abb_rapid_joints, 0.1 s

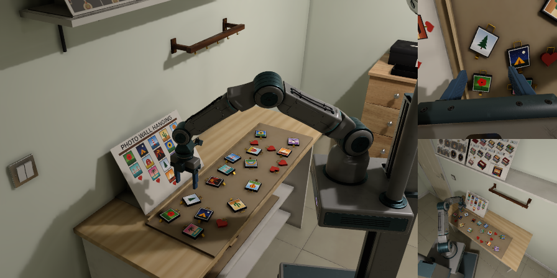R joints -18 53 -19 80 19 51 107, 663 66 133, -1 -1 -100, -92 40 1, 71. Torso joints 598. Base. Camera 388 1290 1061, 13 -85 -50, -99 -14 -1
MoveAbsJ [-17.8,52.7,-18.9,79.8,19.0,51.2,107.5], vmax, fine, tool0;
g_MoveTo 71.0;
Set_torso [598.2];
Set_base [0.0,0.0,0.0];

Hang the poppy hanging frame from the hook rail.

MoveAbsJ [-20.2,61.5,-20.8,69.6,22.7,53.1,120.8], vmax, fine, tool0;
Set_base [-0.1,0.0,0.0];
